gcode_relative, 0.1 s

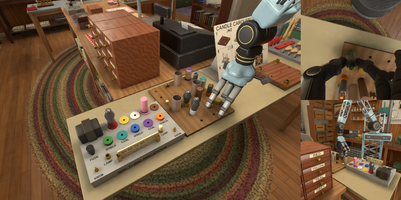R 432 -371 82, 0 0 -100, 26 97 0, 17, tips 0 -21 174, 30 110 169, 0 19 177, -30 110 169. Camera 398 239 560, 44 -59 -68, -82 -58 -3

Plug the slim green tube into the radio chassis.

G91 G1 X2.4 Y2.1 Z17.5 A0.0 B0.0 C0.0 S2.4
M100 (index) 0.0 -2.4 1.7
M100 (ring) 0.0 -2.4 1.6
